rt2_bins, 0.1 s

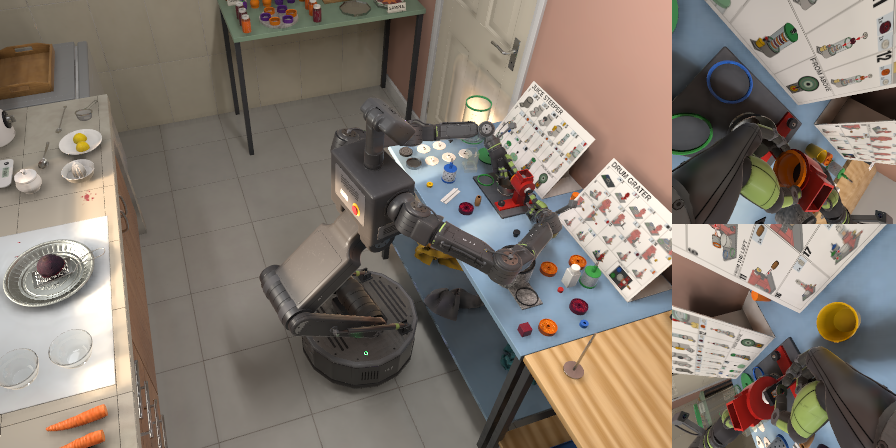R 592 -227 110, 19 98 1, 55 -10 -83, 6, tips 18 31 107, 18 60 109, 6 44 64, -10 41 58, -22 41 52. L 617 -115 116, -20 -98 -2, -37 6 93, 50, tips 15 -15 125, 25 -79 125, 6 -80 125, -10 -43 56, -22 -42 51. Base. Camera -804 -1212 1569, 34 60 -72, 87 -49 0

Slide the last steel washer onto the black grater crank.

0 128 129 128 128 128 128 255 128 128 128 128 128 128 128 128 128 128 128 128 128 128 128 128 128 128 128 128 128 162 128 128 128 128 128 128 128 128 128 128 128 128 128 128 128 128 128 128
